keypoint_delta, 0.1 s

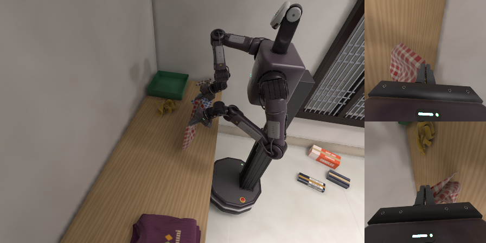R 122 817 1048, -69 71 14, 70 70 -15, 3. L 72 818 808, -69 71 15, -70 -70 14, 2. Base. Camera 1145, 2 70 71, 100 -2 0

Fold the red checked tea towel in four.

R504500510509508498503501499 L502498504508509498503502499 B500500500
